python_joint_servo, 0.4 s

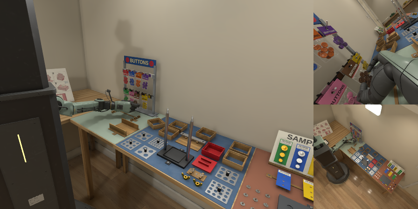R joints 67 16 62 90 47 2, 202 -688 81, 23 -96 -18, -97 -23 0, 23, tips 22 27 129, 22 85 131, 8 54 76, -14 52 68. Torso joints 638. Base. Camera -827 -32 552, 72 -60 -36, -63 -78 4
arm.servo_j([1.163, 0.282, 1.081, 1.578, 0.816, 0.036])
arm.gripper.move(0.023)
arm.move_thumb(0.022, 0.027, 0.129)
arm.move_index(0.022, 0.085, 0.131)
arm.move_middle(0.008, 0.054, 0.076)
arm.move_ring(-0.014, 0.052, 0.068)
torso.move(0.638)
base.move(0.000, 0.000, 0.000)

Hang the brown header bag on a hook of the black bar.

arm.servo_j([1.166, 0.338, 0.929, 1.400, 0.832, 0.275])
arm.gripper.move(0.008)
arm.move_thumb(0.023, 0.033, 0.128)
arm.move_index(0.023, 0.080, 0.129)
arm.move_middle(0.008, 0.054, 0.077)
